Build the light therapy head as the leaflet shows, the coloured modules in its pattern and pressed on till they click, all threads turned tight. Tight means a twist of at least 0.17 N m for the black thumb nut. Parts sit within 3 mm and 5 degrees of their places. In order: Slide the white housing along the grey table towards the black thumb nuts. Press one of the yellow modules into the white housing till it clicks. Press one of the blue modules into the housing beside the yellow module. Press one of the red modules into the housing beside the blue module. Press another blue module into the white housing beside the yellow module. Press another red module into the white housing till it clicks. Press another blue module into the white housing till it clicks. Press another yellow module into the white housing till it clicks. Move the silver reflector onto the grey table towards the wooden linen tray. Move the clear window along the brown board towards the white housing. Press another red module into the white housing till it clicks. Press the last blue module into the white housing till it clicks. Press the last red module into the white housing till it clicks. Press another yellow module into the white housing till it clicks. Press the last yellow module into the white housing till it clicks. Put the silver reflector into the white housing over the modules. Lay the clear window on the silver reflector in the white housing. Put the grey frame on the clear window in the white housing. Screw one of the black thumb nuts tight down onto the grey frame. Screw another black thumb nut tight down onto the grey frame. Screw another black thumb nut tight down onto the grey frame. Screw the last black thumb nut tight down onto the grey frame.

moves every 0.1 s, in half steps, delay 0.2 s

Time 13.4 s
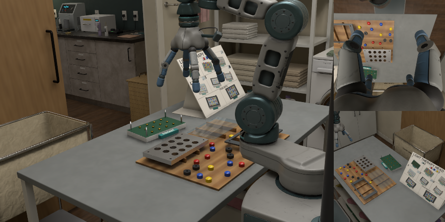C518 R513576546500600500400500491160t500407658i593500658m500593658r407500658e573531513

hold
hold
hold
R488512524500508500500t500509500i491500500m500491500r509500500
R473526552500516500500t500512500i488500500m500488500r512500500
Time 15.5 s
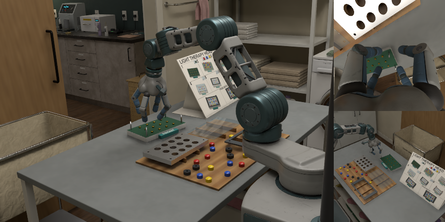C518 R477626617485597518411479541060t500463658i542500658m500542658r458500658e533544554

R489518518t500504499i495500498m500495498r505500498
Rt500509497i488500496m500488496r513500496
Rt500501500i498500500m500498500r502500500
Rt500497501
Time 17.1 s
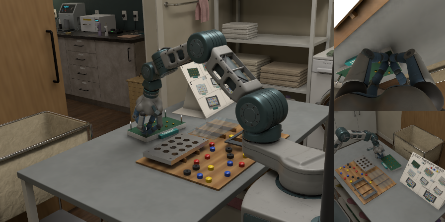C518 R472645626483596522414474545010t500484655i513500654m500513654r487500654e527554561

Rt500505500i496500501m500496501r504500501
Rt500505500i495500500m500495500r505500500
Rt500505500i495500500m500495500r505500500
R500500500t500500499i494500500m500494500r506500500
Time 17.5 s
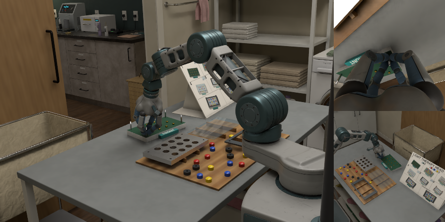C518 R472645626482596522414474545009t500487657i514500658m500514658r486500658e527554561

Rt500499499i494500499m500494499r506500499
Rt500508496i490500494m500490494r510500494
Rt500518491i478500485m500479486r522500485
Rt500524486i468500475m500469476r532500475
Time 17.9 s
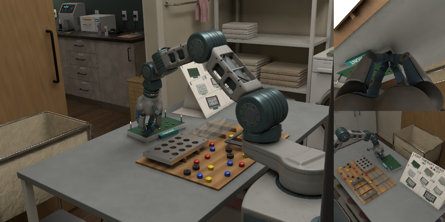C518 R472645626482596522414474544004t500487658i511500659m500510659r489500659e527554561

Rm500468476r533500475
hold
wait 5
R487498496502500502500
R471498491501500504500
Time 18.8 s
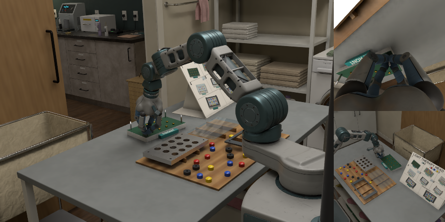C518 R472645626483596522414474545000t500490657i509500657m500509657r491500658e527554561

R450498483503498507500
R433498476505496507500
R419498466507492509500
R412498458507490509500
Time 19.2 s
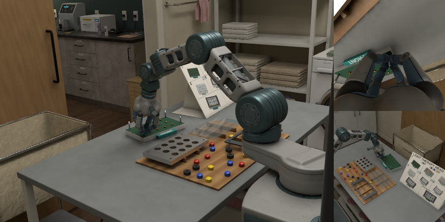C518 R468645625481595523415472545000t500490657i508500657m500509657r490500658e525555561

R409498454507488509500t500521487i471499479r534499474
R409498452507486509500i473499480m499469476r535499474
R411498450507484507500
R416498447507484507500i473500478m499470477r537499472
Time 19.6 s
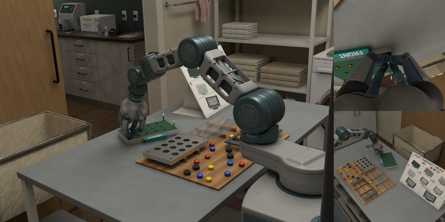C518 R454645620475593526415466540000t500490657i506500655m500508657r487500659e519557557

R415498443505482509500t500522486m500469475r536500473
R419498441505484509500
R421498442505484507500
R422498436503484507500
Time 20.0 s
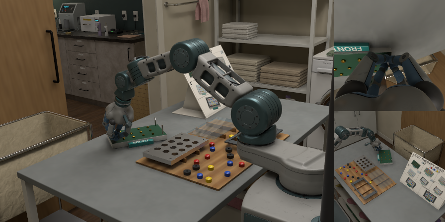C518 R439645612469591528413461531000t500491657i505500655m500508657r487500659e513559553

R425498430503482507500
R428498425503482505500i473500479m500469476
R431498419501482504500
R435498416499484504500
